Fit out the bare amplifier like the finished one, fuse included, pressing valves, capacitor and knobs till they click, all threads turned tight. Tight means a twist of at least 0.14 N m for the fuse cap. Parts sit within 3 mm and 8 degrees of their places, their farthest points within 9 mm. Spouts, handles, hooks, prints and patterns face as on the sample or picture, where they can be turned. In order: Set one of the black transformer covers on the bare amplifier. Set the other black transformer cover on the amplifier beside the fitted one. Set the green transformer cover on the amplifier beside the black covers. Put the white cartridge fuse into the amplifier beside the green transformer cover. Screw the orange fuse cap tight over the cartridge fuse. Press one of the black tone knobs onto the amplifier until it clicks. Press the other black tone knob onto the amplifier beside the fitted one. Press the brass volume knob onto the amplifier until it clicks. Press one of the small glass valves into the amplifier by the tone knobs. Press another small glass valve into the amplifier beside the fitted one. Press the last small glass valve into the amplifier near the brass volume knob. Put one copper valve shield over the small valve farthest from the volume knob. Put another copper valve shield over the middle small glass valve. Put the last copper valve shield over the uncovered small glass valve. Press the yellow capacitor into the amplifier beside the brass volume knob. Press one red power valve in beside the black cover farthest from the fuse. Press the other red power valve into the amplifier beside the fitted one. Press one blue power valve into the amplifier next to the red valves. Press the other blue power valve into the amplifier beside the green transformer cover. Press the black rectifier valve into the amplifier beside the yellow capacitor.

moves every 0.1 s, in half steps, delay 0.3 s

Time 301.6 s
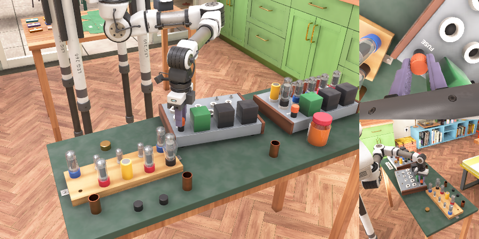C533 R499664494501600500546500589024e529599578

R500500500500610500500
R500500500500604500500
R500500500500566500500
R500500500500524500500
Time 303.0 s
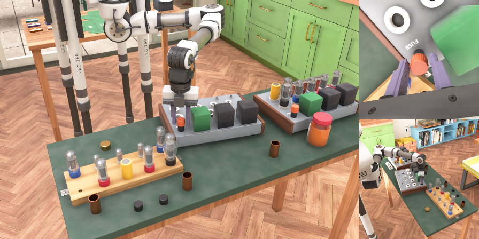C533 R499664494501600500599499487033e529601579

R500500500500454500500e501504503
R500500500500408500500
R500500500500392500500
R500500500500390500500
R500500500500390500500
R500500500500390500500e500500500
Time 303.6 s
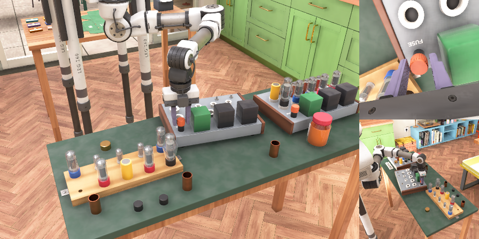C533 R499664494501600500596499529033e529601579

R500500500500390500500
R500500500500390500500
R500500500500390500500
R500500500499390502500
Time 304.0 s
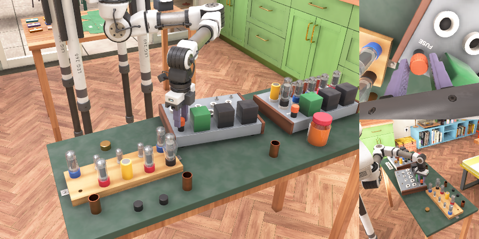C533 R499664494501600500544499590033e529599579

R500500500499390502500
R500500500500390500500e499496497
R500500500500390500500
R500500500500390500500
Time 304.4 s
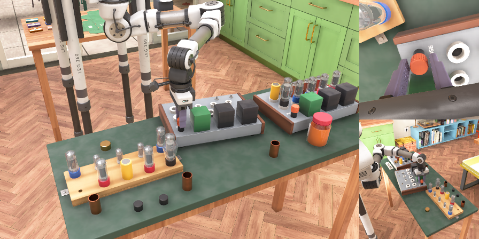C533 R500664494501600500464500593033e529598578

R500500500500390500500
R500500500500390500500
R500500500500390500500e499492502
R500500500500390500500
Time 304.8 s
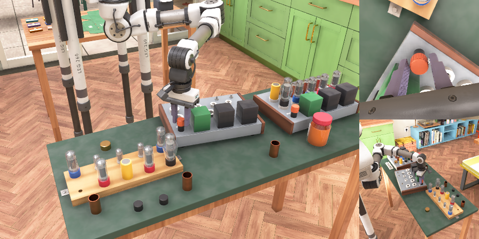C533 R500664494501600500407501538033e529596579

R500500500500390500500
R500500500500390500500
R500500500500390500500e499492502
R500500500500390500500
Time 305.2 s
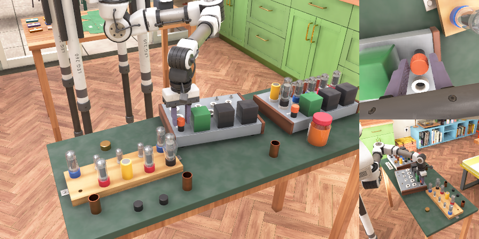C533 R500664494501600500409501458033e528594578

R500500500500390500500
R500500500500396500467
R500500500500432500500
R500500500500472500500
